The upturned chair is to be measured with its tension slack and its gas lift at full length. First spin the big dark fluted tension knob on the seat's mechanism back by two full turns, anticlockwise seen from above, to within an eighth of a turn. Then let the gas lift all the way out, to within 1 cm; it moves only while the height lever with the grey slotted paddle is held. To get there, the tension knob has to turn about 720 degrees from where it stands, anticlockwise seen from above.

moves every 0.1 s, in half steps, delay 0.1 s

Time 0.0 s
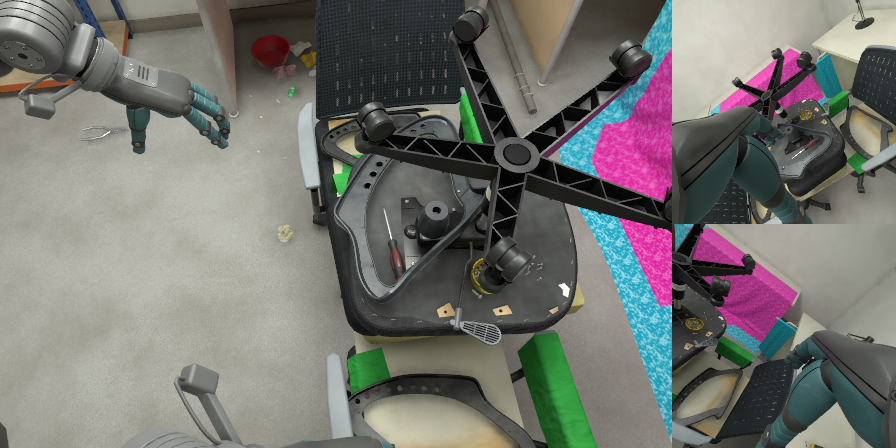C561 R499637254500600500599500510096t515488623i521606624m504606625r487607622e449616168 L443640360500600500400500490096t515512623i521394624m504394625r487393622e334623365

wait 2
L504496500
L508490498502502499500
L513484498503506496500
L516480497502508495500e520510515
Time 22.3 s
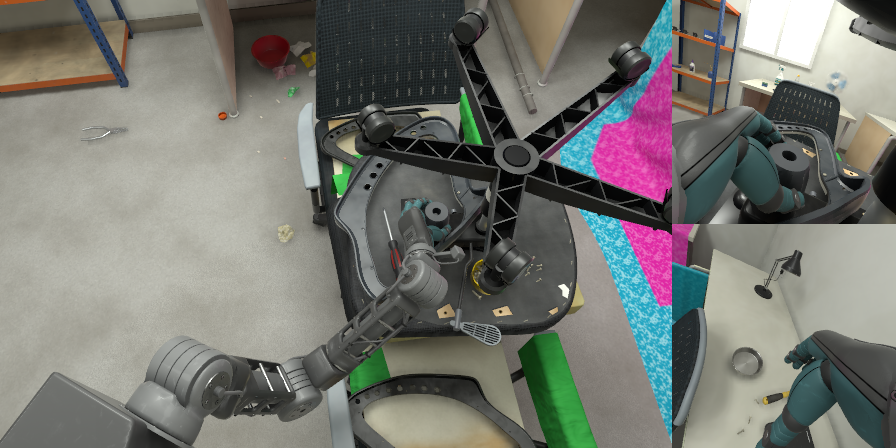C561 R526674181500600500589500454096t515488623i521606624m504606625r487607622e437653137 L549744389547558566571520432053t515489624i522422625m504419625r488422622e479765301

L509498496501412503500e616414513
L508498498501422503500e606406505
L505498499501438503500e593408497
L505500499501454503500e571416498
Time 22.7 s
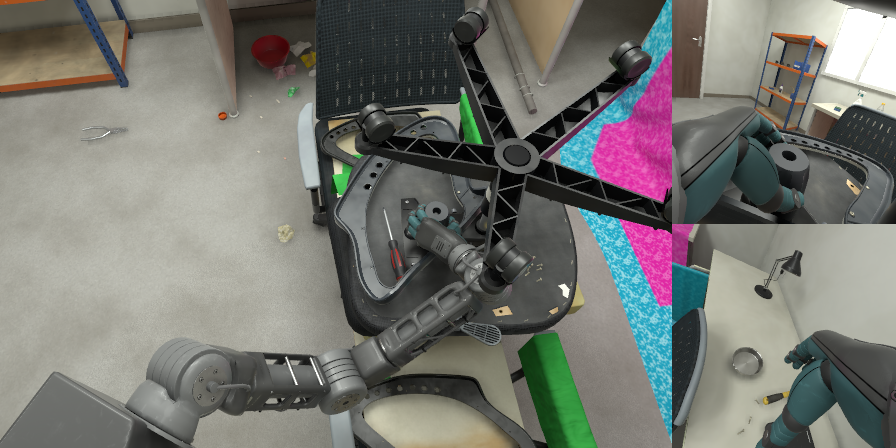C561 R526674181500600500589500454096t515488623i521606624m504606625r487607622e437653137 L549743390508558581595520476053t515488624i522422625m504419625r487422622e496752302

L503500499499470502500
L503502499
hold
hold
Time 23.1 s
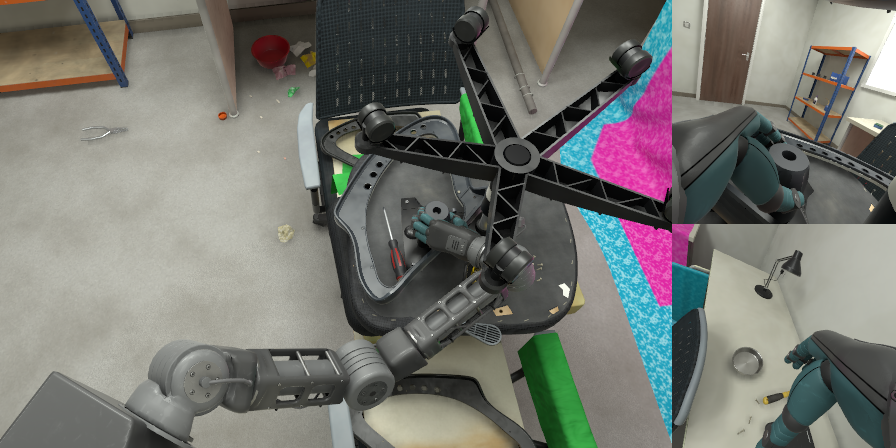C561 R526674181500600500589500454096t515488623i521606624m504606625r487607622e437653137 L549743390490558581598520498053t515488624i522421626m504419625r487422622e506740302

L501502498499498502500
hold
hold
L501502498499502502500t501463490i499521495m501512497r501507499e504498489
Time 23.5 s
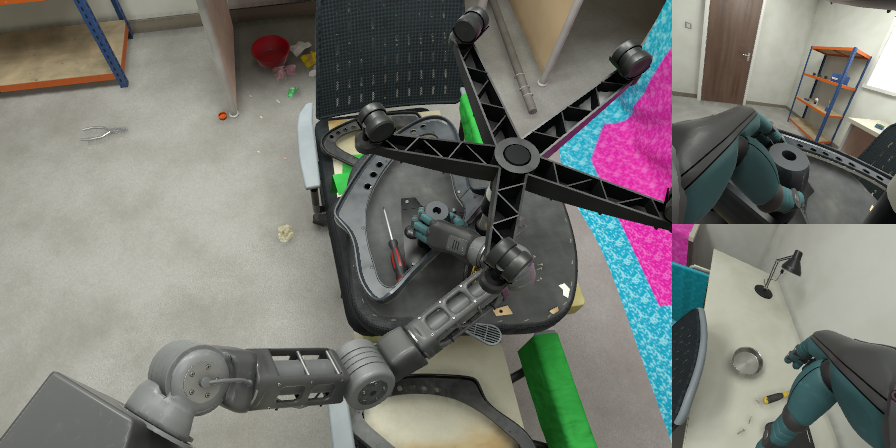C561 R526674181500600500589500454096t515488623i521606624m504606625r487607622e437653137 L549743390490558581598520498053t515488624i522421626m504419625r487422622e506740302

L501502498499504502500t500485498i499508499m500505499r500503500e502500480
L498502499499512502500t500501500i500499500m500499500r500499500e497510470
L497502501499522502500t500503500i500497500m500497500r500497500
L496504500500538500500t499504500i501496500m500495500r500495500
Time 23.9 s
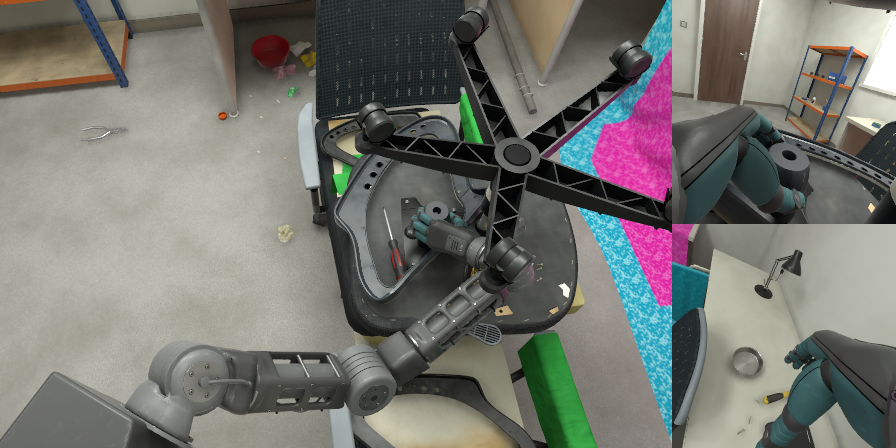C561 R526673181500600500589500454096t515488623i521606624m504606625r487607622e437653137 L549743390494558581598520493057t516490624i521419626m504417625r487421622e505742297

L493504500500554500500t499513499i500487500m500486500r500488500
L489506503500570500500t499510500i500487500m500490500r500489499e417588455
L489504503500584500500t499504500i499493500m500497500e404588462
L491504504500590500500i500501500e399578470
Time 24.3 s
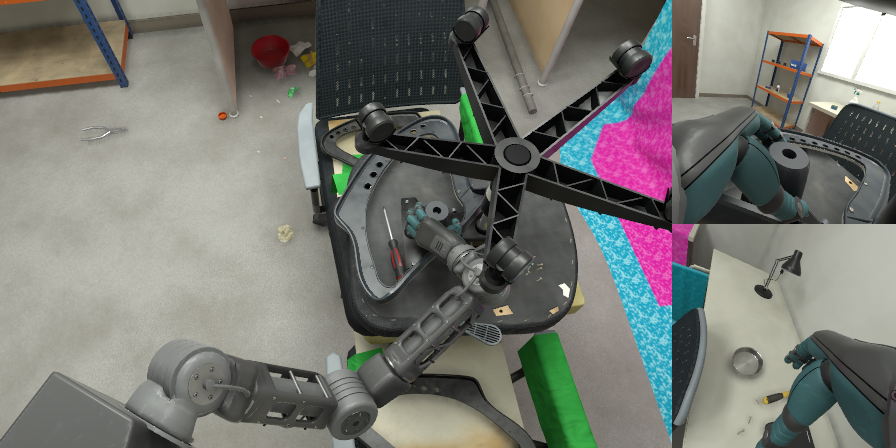C561 R526674181500600500589500454096t515488623i521606624m504606625r487607622e437653137 L549743390526559577587520455078t518498625i521406626m504406626r487409622e491758288

L492502502501590498500e404562485
L495502504501584498500t497503500
L497500505503578499500t497504500e416544539
L498500508503574499500t497505499
